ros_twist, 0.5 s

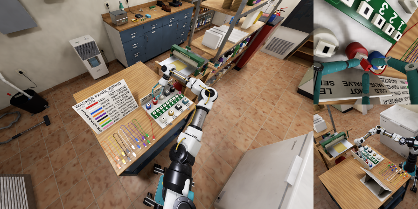R 389 -662 93, 28 46 -84, 42 73 54, 27, tips 0 -20 199, 17 10 200, -17 10 200. Base. Head -71 56. Camera 181 -80 900, 18 -53 -83, -95 -32 0

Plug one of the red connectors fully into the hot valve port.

twist: {linear: {x: 0.003, y: 0.006, z: 0.022}, angular: {x: -0.79, y: 0.47, z: 0.00}}
gripper: {position: 0.028}
thumb: {thumb_x: 0.000, thumb_y: 0.000, thumb_z: 0.000}
index: {index_x: 0.000, index_y: 0.000, index_z: 0.000}
middle: {middle_x: 0.000, middle_y: 0.000, middle_z: 0.000}
cmd_vel: {linear: {x: 0.000, y: 0.000}, angular: {z: 0.000}}
head: {pan: 0.00, tilt: 0.00}
